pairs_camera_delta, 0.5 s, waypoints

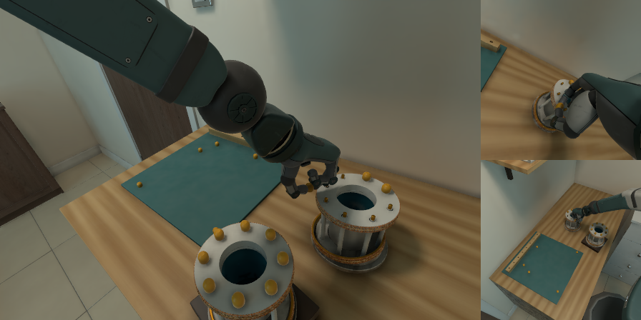R 122 55 417, 15 80 57, 93 -32 20, 2, tips 17 33 107, 18 57 109, 7 43 69. Base. Camera 425, -13 -81 -57

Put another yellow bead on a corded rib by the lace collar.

position x=+93 y=-9 z=-51 rotation rx=+0.7 ry=+4.6 rz=+2.9 grip=-2 thumb thumb_x=+0 thumb_y=+2 thumb_z=-1 index index_x=+1 index_y=-4 index_z=-2 middle middle_x=+0 middle_y=+0 middle_z=+0 | base forward=+0 left=+0 turn_left=+0.0
